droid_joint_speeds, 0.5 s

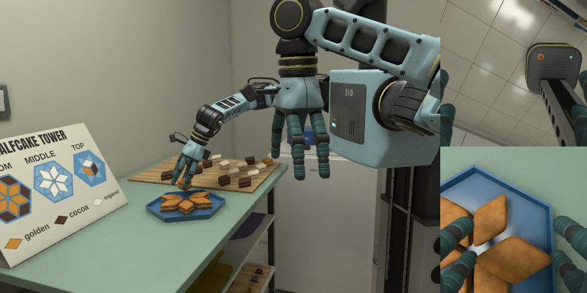R joints 84 57 -94 109 -120 66 -31, 558 -233 78, 48 -1 -88, -1 -100 0, 70, tips 19 -43 131, 19 43 131, -19 44 131, -19 -44 131. L joints 117 81 -88 119 -71 113 -48, 360 338 270, 0 0 -100, 0 -100 0, 112, tips 19 66 131, 19 -66 131, -19 -66 131, -19 66 131. Torso joints 729. Base. Camera 545 885 419, -11 -97 -21, -99 12 -4

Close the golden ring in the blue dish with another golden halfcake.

[-0.12, -0.04, -0.05, -0.07, -0.13, -0.12, 0.04, 0.37, 0.000, 0.000, 0.000, 0.000, 0.000, 0.000, 0.000, -0.002, 0.000, 0.000, 0.002, 0.000, 0.00, 0.00, 0.00, 0.00, 0.00, 0.00, 0.00, 0.00, 0.000, 0.000, 0.000, 0.000, 0.000, 0.000, 0.000, 0.000, 0.000, 0.000, 0.000, 0.000, 0.000, 0.000, 0.000, 0.000]
